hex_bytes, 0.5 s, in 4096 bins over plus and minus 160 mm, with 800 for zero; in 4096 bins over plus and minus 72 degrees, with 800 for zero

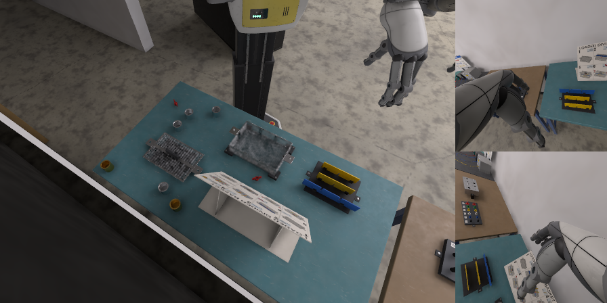R 331 387 393, 0 100 0, 11 0 -99, 104, tips 9 -10 133, 25 112 135, 7 113 135, -11 113 131. L 696 551 539, -25 97 -2, -2 2 100, 73, tips 9 10 133, 17 -112 134, 7 -47 80, -10 -43 71. Base. Camera 1843, -3 87 49, 100 3 0

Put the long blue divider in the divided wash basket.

800800800800800800000800800800800800800800800800800800800B55284F8F7E081790F4A5800800800800800800800800800800800800800800800
